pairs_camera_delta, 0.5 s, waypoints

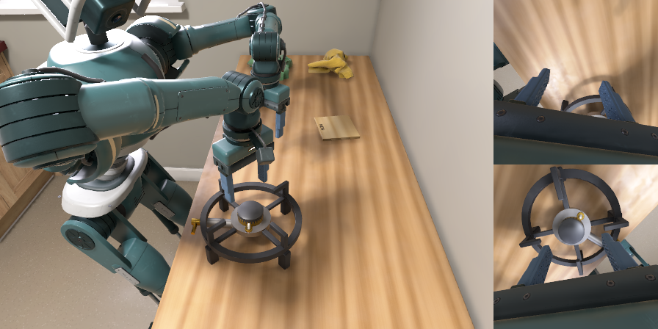R 0 42 704, 5 77 64, -77 44 -47, 76. L 49 -97 894, 4 78 63, 75 39 -53, 76. Base. Camera 653, -4 -77 -63

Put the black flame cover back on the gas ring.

R: position x=-2 y=-8 z=-19 rotation rx=-0.1 ry=-0.4 rz=+0.5 | L: position x=+0 y=+0 z=+0
